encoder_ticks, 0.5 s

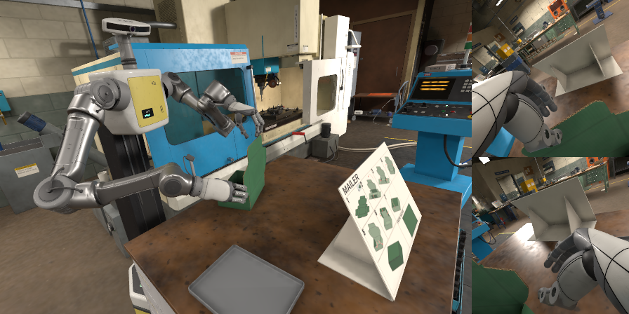R joints 7 47 -23 114 46 -32 68, 615 -245 1013, 19 81 -55, 98 -22 0, 35, tips 14 25 134, 24 76 136, 6 76 135, -11 77 131. L joints 48 11 -47 113 3 -106 59, 621 -31 1155, 21 -1 -98, -98 5 -21, 30, tips 15 -27 134, 25 -74 135, 6 -74 135, -11 -75 132. Torso joints 875. Base. Camera 867 -887 1404, -33 87 -36, 94 32 -9
2131,2587,1784,3339,2577,1684,2819,35,14,25,134,24,76,136,6,76,135,-11,77,131,2593,2170,1511,3335,2077,841,2721,30,15,-27,134,25,-74,135,6,-74,135,-11,-75,132,875,0,0,2048

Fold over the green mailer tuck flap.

2130,2588,1785,3340,2577,1683,2819,36,14,24,134,24,76,136,6,76,135,-11,77,131,2566,2191,1469,3303,2064,906,2752,31,15,-27,134,25,-74,135,6,-73,135,-11,-75,132,875,0,0,2048
